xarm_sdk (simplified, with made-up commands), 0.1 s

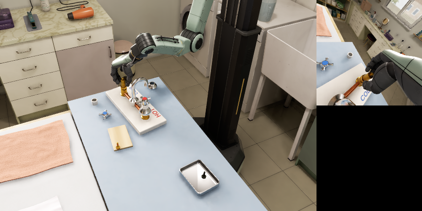R 597 67 100, 0 0 -100, 48 -87 0, 30, tips 20 31 148, 31 80 150, 8 80 150, -13 48 80. Base. Camera 1003 1190 957, -36 -67 -65, -88 47 0
arm.set_servo_cartesian([596.9, 66.6, 99.5, 180.0, -0.2, 29.0])
arm.set_gripper_position(221)
arm.move_thumb(19.6, 31.0, 148.2)
arm.move_index(31.1, 80.3, 149.6)
arm.move_middle(8.4, 79.9, 149.8)
arm.move_ring(-13.3, 48.2, 79.8)
base.move(0.0, 0.0, 0.0)

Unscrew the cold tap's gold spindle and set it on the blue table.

arm.set_servo_cartesian([597.8, 66.2, 99.4, 180.0, -0.2, 17.5])
arm.set_gripper_position(168)
arm.move_thumb(19.5, 34.3, 148.2)
arm.move_index(31.1, 76.3, 149.6)
arm.move_middle(8.4, 74.9, 149.8)
arm.move_ring(-13.3, 48.1, 79.1)
base.move(0.1, 0.0, 0.0)
